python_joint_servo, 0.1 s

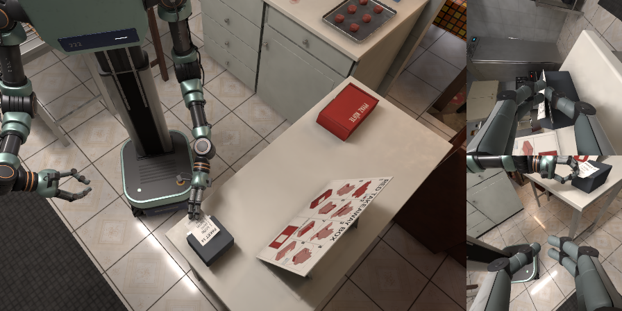R joints 11 16 94 66 -101 20, 460 -154 1001, -5 75 -66, 99 -6 -14, 10, tips 0 -14 145, 12 13 147, -12 13 147. L joints -1 3 80 80 -21 -82, 611 178 928, 90 -34 -26, -24 9 -97, 0, tips 0 8 145, 12 -5 146, -12 -6 146. Torso joints 851. Base. Camera 1014 205 2024, -48 12 -87, 23 97 1
right.servo_j([0.185, 0.285, 1.648, 1.160, -1.771, 0.355])
right.gripper.move(0.010)
right.move_thumb(0.000, -0.014, 0.145)
right.move_index(0.012, 0.013, 0.147)
right.move_middle(-0.012, 0.013, 0.147)
left.servo_j([-0.022, 0.049, 1.399, 1.396, -0.363, -1.428])
left.gripper.move(0.000)
left.move_thumb(0.000, 0.008, 0.145)
left.move_index(0.012, -0.005, 0.146)
left.move_middle(-0.012, -0.006, 0.146)
torso.move(0.851)
base.move(0.000, 0.000, 0.000)

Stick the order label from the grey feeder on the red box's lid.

right.servo_j([0.186, 0.284, 1.646, 1.160, -1.770, 0.355])
right.move_thumb(0.000, -0.014, 0.146)
left.servo_j([-0.059, 0.045, 1.528, 1.169, -0.387, -1.189])
left.move_thumb(0.000, 0.003, 0.142)
left.move_index(0.012, -0.001, 0.144)
left.move_middle(-0.012, -0.002, 0.144)
